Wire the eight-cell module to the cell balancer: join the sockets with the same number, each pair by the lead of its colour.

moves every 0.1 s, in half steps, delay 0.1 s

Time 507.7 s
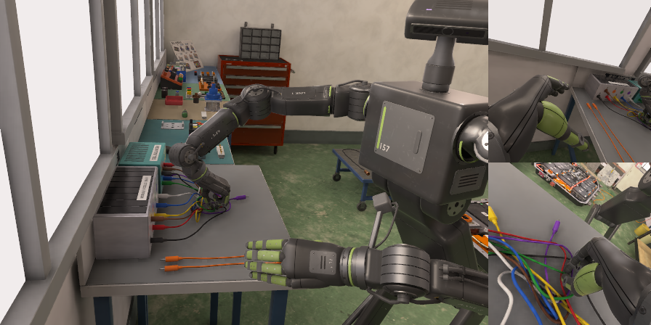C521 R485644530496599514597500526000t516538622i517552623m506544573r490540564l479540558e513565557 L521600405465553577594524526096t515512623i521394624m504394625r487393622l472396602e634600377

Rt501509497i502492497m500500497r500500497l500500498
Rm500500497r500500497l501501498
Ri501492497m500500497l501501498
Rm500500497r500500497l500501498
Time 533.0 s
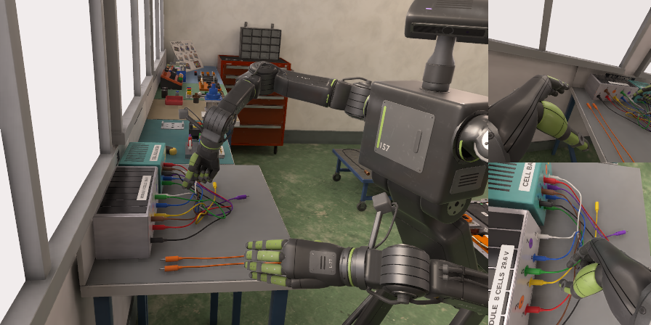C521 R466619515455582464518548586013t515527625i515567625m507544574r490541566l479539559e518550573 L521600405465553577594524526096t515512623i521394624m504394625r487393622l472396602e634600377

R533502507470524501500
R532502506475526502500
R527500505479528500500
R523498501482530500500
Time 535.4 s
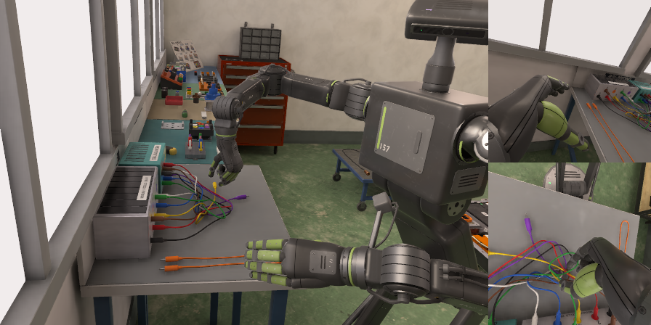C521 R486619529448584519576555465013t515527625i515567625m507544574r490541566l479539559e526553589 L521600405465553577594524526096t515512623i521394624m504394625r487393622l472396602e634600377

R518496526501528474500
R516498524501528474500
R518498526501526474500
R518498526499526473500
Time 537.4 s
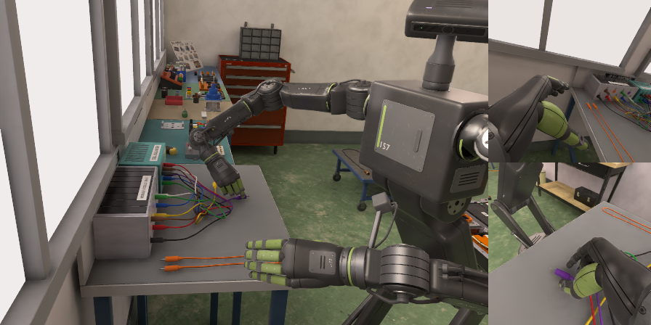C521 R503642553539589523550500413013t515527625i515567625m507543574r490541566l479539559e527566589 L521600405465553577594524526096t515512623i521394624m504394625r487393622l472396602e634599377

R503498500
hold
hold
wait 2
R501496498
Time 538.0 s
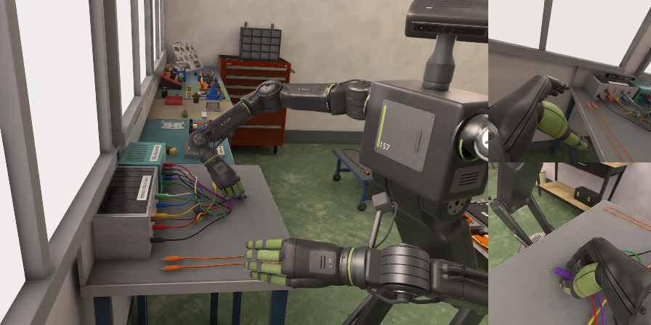C521 R503643553539589523550500413013t515527625i515567625m507543574r490541566l479539559e527567589 L521600405465553577594524526096t515512623i521394624m504394625r487393622l472396602e634599377

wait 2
R503498500
hold
R503502500500502500500t500506500i500496501
R503510500499506502500
R502510501499508502500t500506500i501495500
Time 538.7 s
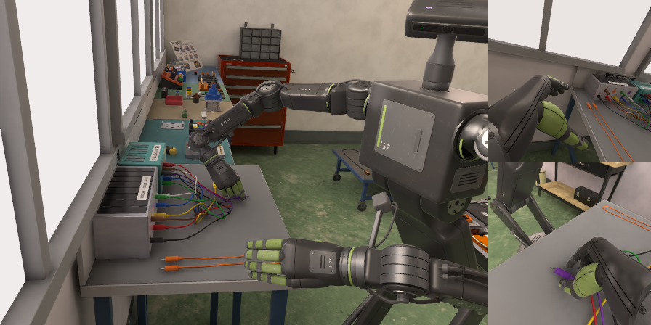C521 R503643552540589523550500413012t515528625i515566625m507543574r490541566l479539559e527567589 L521600405465553577594524526096t515512623i521394624m504394625r487393622l472396602e634599377

R503506503t500506500i501492500
Ri501492499
Rt499507499i500493499
Rt499508499i500495500
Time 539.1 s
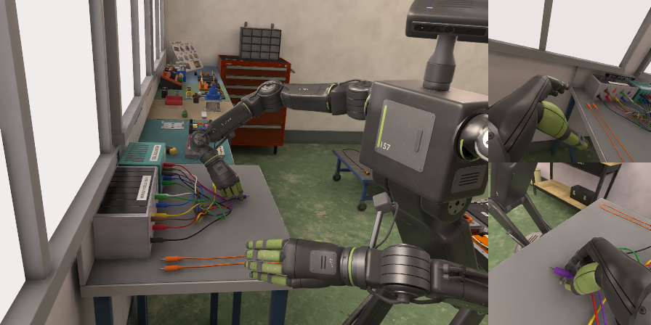C521 R503644552539589521547500411004t516532625i516559626m507543574r490541566l479539559e527567590 L521600405465553577594524526096t515512623i521394624m504394625r487393622l472396602e634599377

R506504502t499510497i501492498
Rt500517494i503486494m500500497r500500497l500501498
Rt501522492i504480491l501500497
R510500503498498499500t501522492i503482492m500500497r500500497l501500497
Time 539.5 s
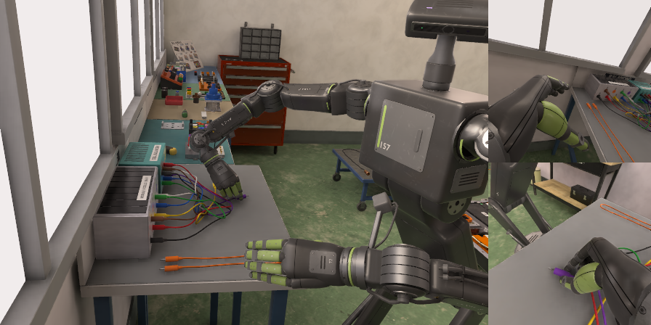C521 R503644552539589521547500412002t516533625i516556626m507544573r490541565l479539559e527567590 L521600405465553577594524526096t515512623i521394624m504394625r487393622l472396602e634599377

R518496507498494499500i501482492m500500497r500500497l501501498
R524494515498488499500m500500497l501500498
R529494525500480500500t505521492m500500497r500500497l500500498
R529492530500474500500t504516495i502487495m500500497l500500498
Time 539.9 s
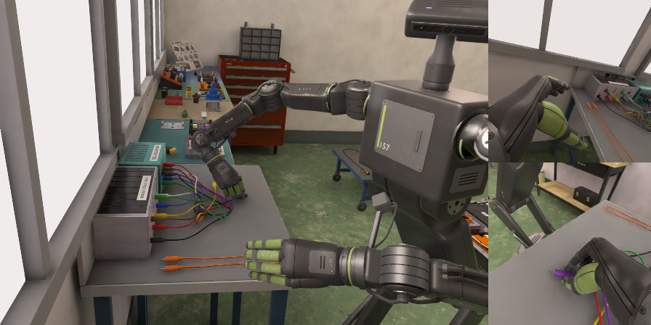C521 R505644554539589522551500414000t514534625i516556625m507544569r490541561l479540555e529566591 L521600405465553577594524526096t515512623i521394624m504394625r487393622l472396602e634599377

R530494533500474500500t504511497i501491497m500500497r500501497l500500498
R527496533501478498500m500500497l500501498
R524496534500482500500m500500497r500501498
R522496532500484500500t503510497m500501498r500501498l500501499
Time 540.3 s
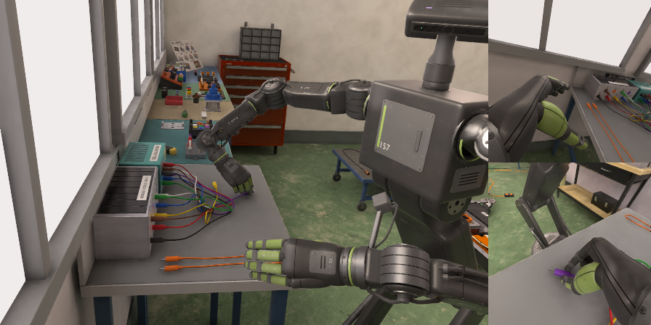C521 R511643561534589529565500424001t515534625i516557626m507544566r490541558l479540553e531565595 L521600405465553577594524526096t515512623i521394624m504394625r487393622l472396602e634599377

R521498534500486500500
R520498535500486500500
R520498535501486498500m500500499r499501499l500501499
R520498533501488498500
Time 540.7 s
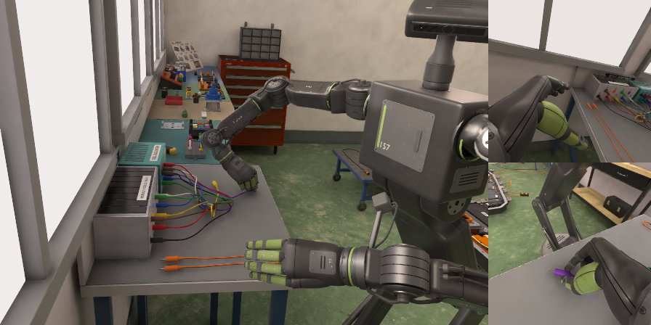C521 R514643568530590533573500432001t515534625i516557626m507545564r490542557l478541552e534564598 L521600405465553577594524526096t515512623i521394624m504394625r487393622l472396602e634599377

R518498531500490500500t503512497i502488496
R515498523500492500500t503514496i502486495
R508498512t504516495i503484494
Rt504518494i503483493
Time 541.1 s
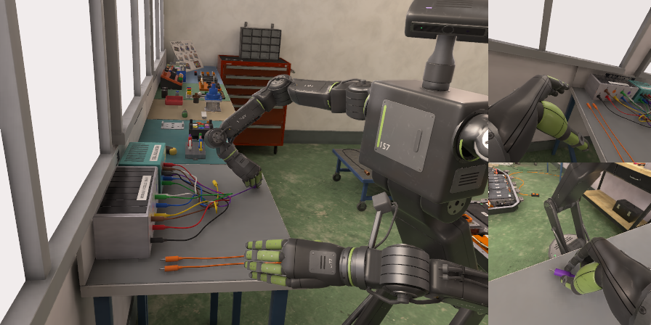C521 R517643574528589535579500438001t515535625i516557626m507545563r490543556l478542551e537563601 L521600405465553577594524526096t515512623i521394624m504394625r487393622l472396602e634599377

Rt504519493i503481492
Rt504520493i504480492
hold
hold
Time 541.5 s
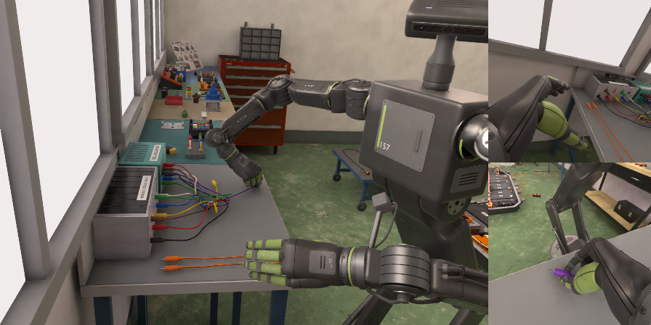C521 R517643575528589535579500439001t516535625i517556626m507545563r490543556l478542551e537563601 L521600405465553577594524526096t515512623i521394624m504394625r487393622l472396602e634599377

Rt500511496i495492496
Rt500506498i493498499m500500501r500500501l501500501
R501500498t499499502i492502502m499499511r501497510l501497509
Rt501497501i496503501
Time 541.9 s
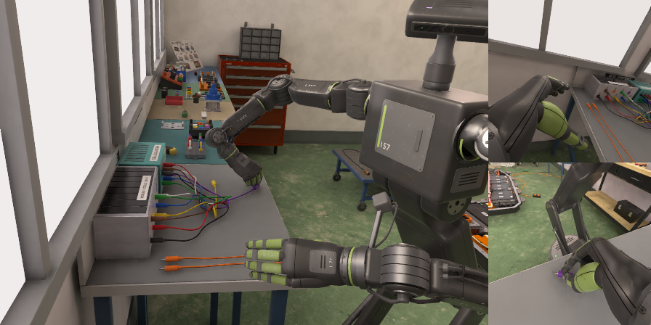C521 R518642575528589535579500438000t514542623i520551624m507545563r490543556l478542551e537563601 L521600405465553577594524526096t515512623i521394624m504394625r487393622l472396602e634599377

Rt502505499i500495498m500500507r500499506l500499505
Rm500501500r500501500l500501499
Rt501510498i501493498m500500497r500501498
R498502499500496500500r500500497
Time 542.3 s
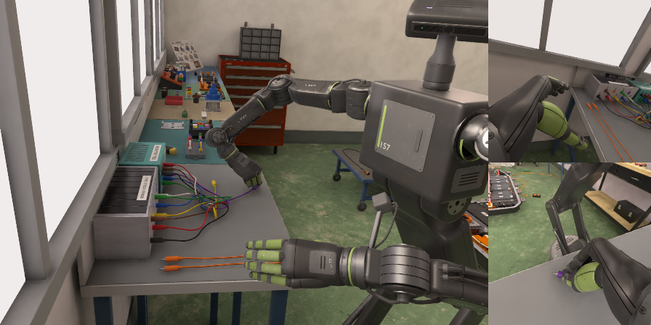C521 R518642575528589535579500438000t515540624i518549625m506544573r490540565l478539558e537563601 L521600405465553577594524526096t515512623i521394624m504394625r487393622l472396602e634599377

R495502496500490500500l500500499
R488504492499482502500t501510497i501492497m500500499
R482504490499476502500
R476504488499472502500r500501499l501500499
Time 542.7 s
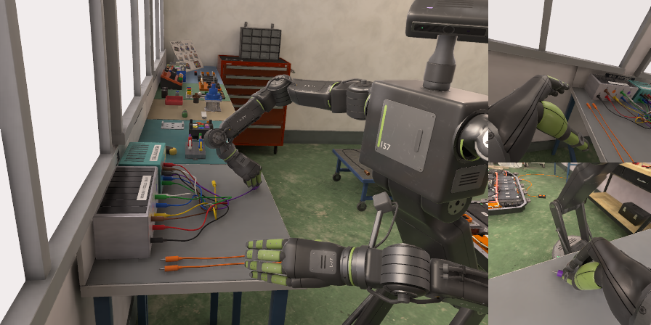C521 R517642575526589538583499444000t515542625i517552626m506544570r490540562l478540556e536564600 L521600405465553577594524526096t515512623i521394624m504394625r487393622l472396602e634599377

R476504488500472503500
R482504490500478503500
R487506494499484502500
hold
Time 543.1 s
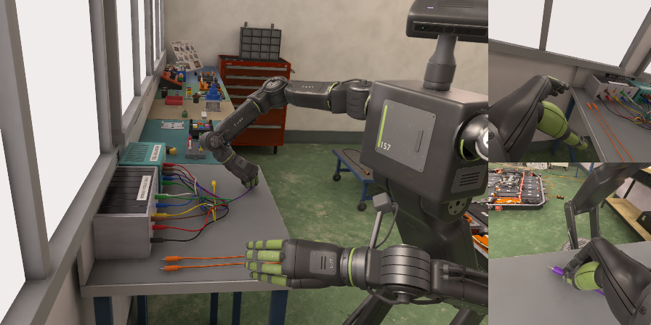C521 R513642573518589542592500461000t514542624i517552626m506544570r490541561l479540556e531564595 L521600405465553577594524526096t515512623i521394624m504394625r487393622l472396602e634599377

Rt502509497i502488496m500500499
Rt502508498i501489497
hold
R499502502
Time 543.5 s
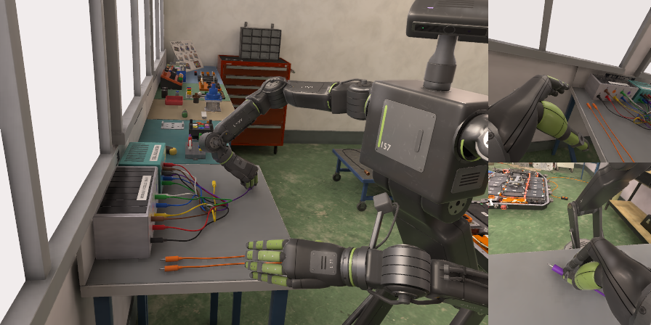C521 R512642572517589542593499464000t514542624i517552626m506544569r490541561l479540556e531565594 L521600405465553577594524526096t515512623i521394624m504394625r487393622l472396602e634599377

R499492502t502504498i501496498m500500501r500500501l500500501
R499480502t501495499i499505500m500500504r500499503l500500502
R500468500t501490499i498512500m500500505r500499505l500499503
R501466498t501491499i498513500m500500504r500499503
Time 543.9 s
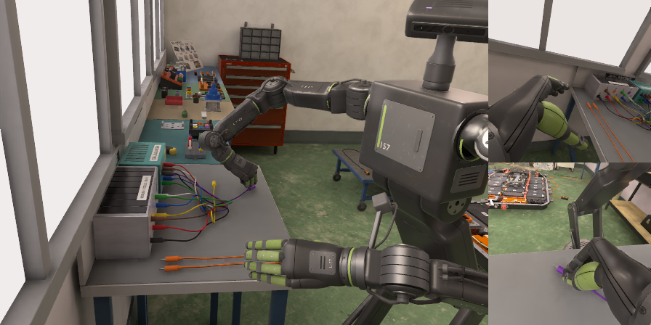C521 R511640573517589542593499464000t514539625i517550625m506544570r490541562l479540556e531564595 L520600405465553577594524526096t515512623i521394624m504394625r487393622l472396602e634599377

R504478498t501493500r500500502l500500502
hold
Rl500500501
hold
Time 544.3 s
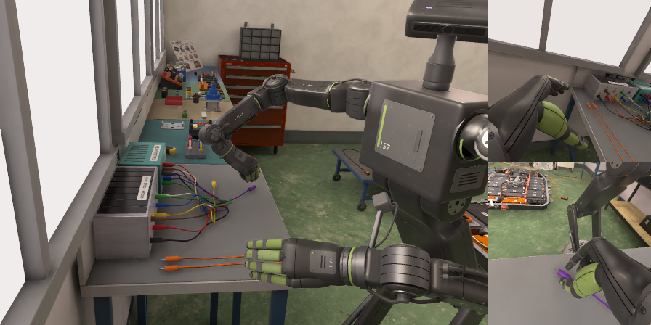C521 R512636573516589542593500464008t515530624i515562625m506544574r490540566l479539559e532563596 L521600405465553577594524526096t515512623i521394624m504394625r487393622l472396602e634599377

Rt500499500i504502500m500494503
Ri506502500m500499507
Rm499505513
Rm499506513
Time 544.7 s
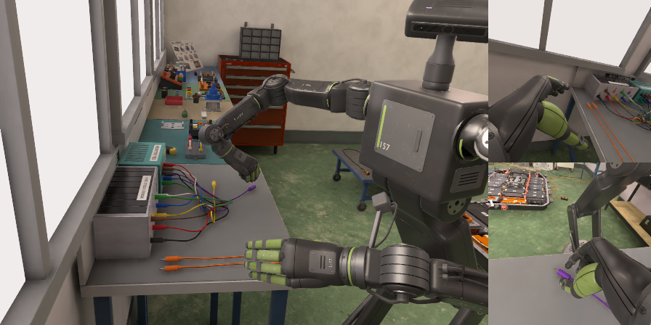C521 R511636573517589542593500464008t515529624i519564625m506540578r490540566l479539560e532563596 L521600405465553577594524526096t515512623i521394624m504394625r487393622l472396602e634599377

Rm499508513
Rm500506510
Rm500505509
Rm500502507
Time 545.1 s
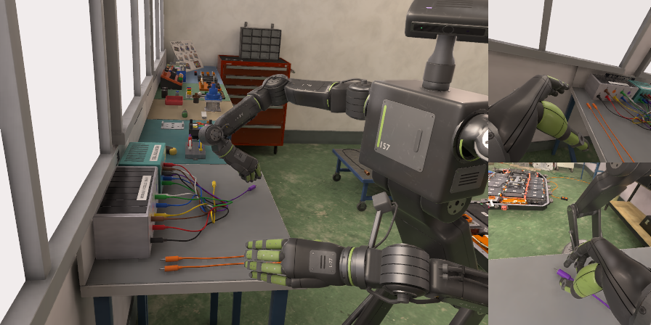C521 R512636573517589542593500464013t515529624i521565625m505549594r490540566l479539560e532563596 L521600405465553577594524526096t515512623i521394624m504394625r487393622l472396602e634599377

Rm500501507
Rm500501507
Rm500502507
Rm500502507
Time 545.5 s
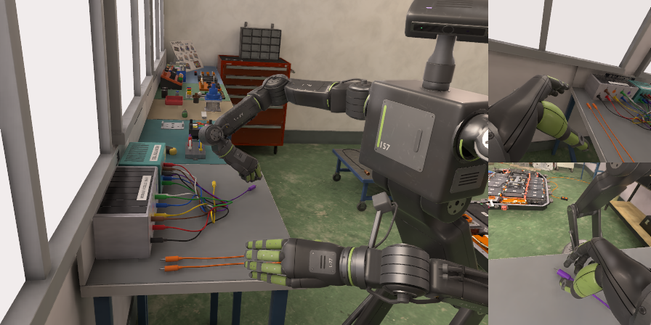C521 R512636573517589542593500464014t515529624i521565625m505552604r490540566l479539560e532563596 L521600405465553577594524526096t515512623i521394624m504394625r487393622l472396602e634599377

Rm500503506
R500496500m500503506
R490496502496494502500m500503506
R479494506492488503500m499503506e491492492
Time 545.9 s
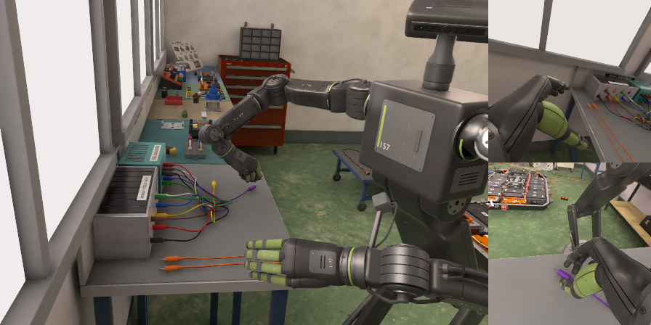C521 R511636573517589542593500464016t515529624i521565625m505555612r490540566l479539560e532563596 L521600405465553577594524526096t515512623i521394624m504394625r487393622l472396602e634599377

R462492510487480502500m499504506
R448490511483472504500m499504506
R441490513482468506500m500505505
R441492513480468504500m500505505
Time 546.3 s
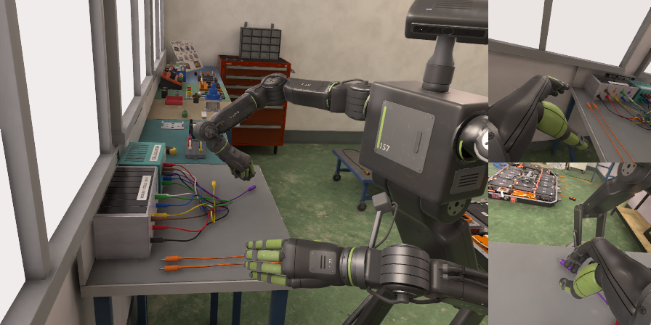C521 R503635574509593535597499478018t515529624i521565625m504560621r490540566l479539560e530561594 L521600405465553577594524526096t515512623i521394624m504394625r487393622l472396602e634600377

R443496514480470504500m500503503
R444504513482472503500
R450514510483474501500
R455518506484476500500
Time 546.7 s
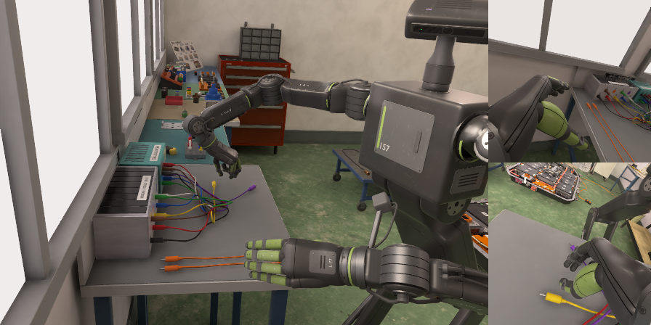C521 R490635577500597522600500500021t515529624i521565625m504565625r490540566l479539560e527562589 L521600405465553577594524526096t515512623i521394624m504394625r487393622l472396602e634600377

R464516506486480501500
R472514505490486502500
R485506503496492502500
R497500500
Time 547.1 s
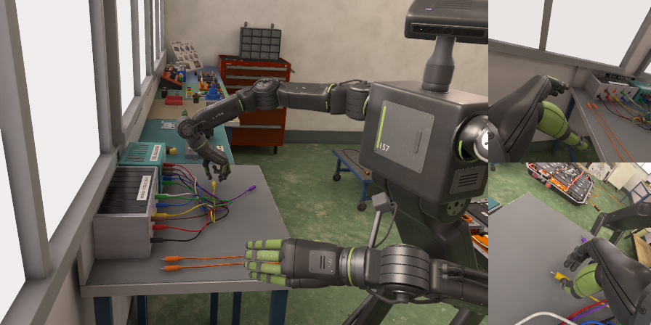C521 R481639578498599512599501514021t515529624i521565625m504565625r490540566l479539560e523564583 L521600405465553577594524526096t515512623i521394624m504394625r487393622l472396602e634600377

hold
hold
R505510497493504499500
R508520494487508497500
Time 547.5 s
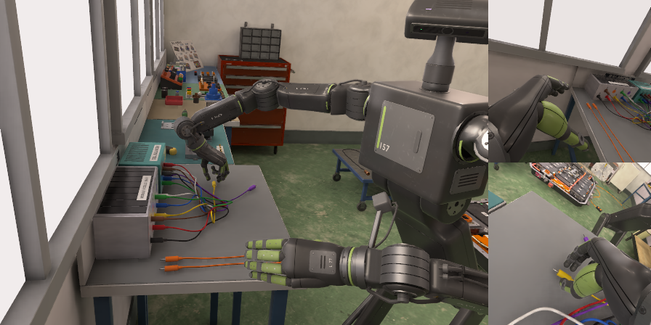C521 R480639578497599512599501516021t515529624i521565625m504565625r490540566l479539560e523564583 L521600405465553577594524526096t515512623i521394624m504394625r487393622l472396602e634600377

R507522495490506497500
R504518498
hold
hold
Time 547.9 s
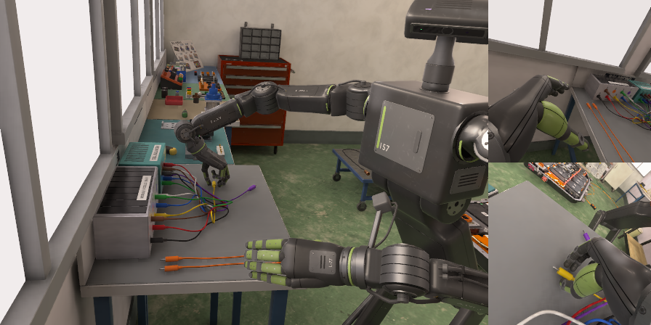C521 R481644577500600505599500512020t515529624i521565625m504564625r490540566l479539560e522567582 L521600405465553577594524526096t515512623i521394624m504394625r487393622l472396602e634600377

Rm500501501
Rm500502501
Rt500507500i500494500
Rt502516498i500490497m500493500
Rt502516498i500489497m500489495
